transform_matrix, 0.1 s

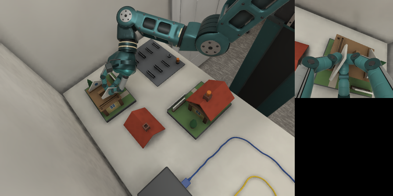R 482 -270 945, 70 0 -71, -4 -100 -4, 0, tips 0 -12 152, 6 3 151, -6 3 151. Base. Camera 493 116 1464, -17 -46 -87, -83 55 -13
matrix: 0.709 -0.039 0.704 0.482 -0.057 -0.998 0.002 -0.270 0.703 -0.042 -0.710 0.945; gripper: 0.000; thumb: 0.000 -0.012 0.152; index: 0.006 0.003 0.151; middle: -0.006 0.003 0.151
base: 0.000 0.000 0.000

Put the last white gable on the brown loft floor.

matrix: 0.703 0.066 0.708 0.503 0.013 -0.997 0.080 -0.266 0.711 -0.047 -0.702 0.940; gripper: 0.004; thumb: 0.000 0.005 0.143; index: -0.012 -0.007 0.138; middle: 0.011 -0.007 0.139
base: 0.000 0.000 0.001
